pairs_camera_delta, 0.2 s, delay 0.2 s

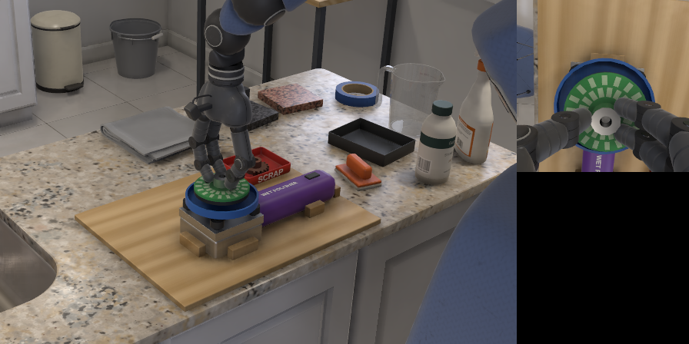R -63 3 1522, -5 88 47, -66 -38 65, 22, tips 0 -23 177, 15 21 179, -15 23 179. Base. Camera 1784, 4 -88 -47

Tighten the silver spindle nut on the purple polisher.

position x=-1 y=+0 z=+1 rotation rx=-1.4 ry=+24.3 rz=+13.0 grip=-18 thumb thumb_x=+0 thumb_y=+12 thumb_z=-4 index index_x=+0 index_y=-7 index_z=-3 middle middle_x=+0 middle_y=-11 middle_z=-3 | base forward=+0 left=+0 turn_left=+0.0
